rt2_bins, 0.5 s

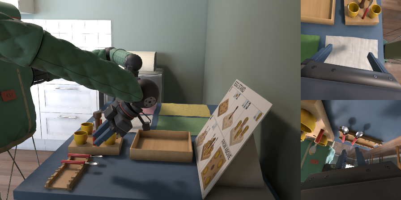R 637 -259 103, -70 -9 -71, 46 -81 -35, 27. L 591 183 119, -2 -58 -82, -100 4 0, 109. Base. Camera 976 -1058 419, -20 95 -22, 98 21 2

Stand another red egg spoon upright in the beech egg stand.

0 122 118 117 83 117 80 193 128 128 128 128 128 128 2 128 128 128
